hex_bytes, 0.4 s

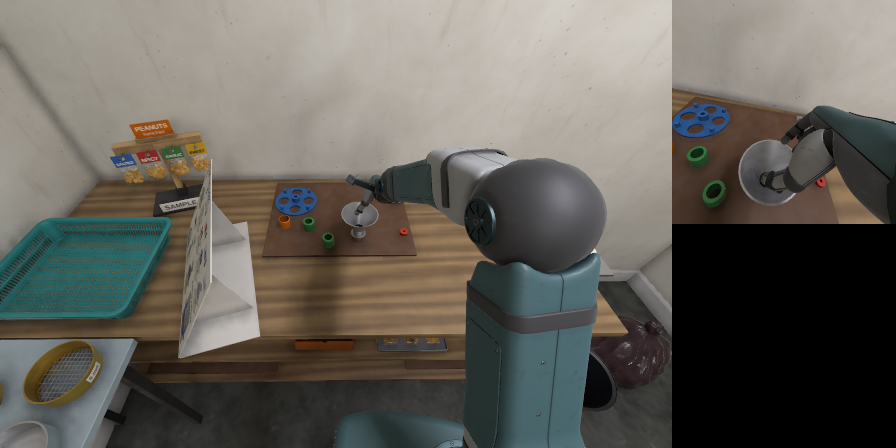R 74 557 617, -39 91 15, 35 -1 93, 33, tips 15 14 124, 15 80 126, 6 43 74. Base. Camera 729, 0 72 69, 100 0 0

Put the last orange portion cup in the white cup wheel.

BA57EFAFD8D1790640A73800800800800800800800800800800800800
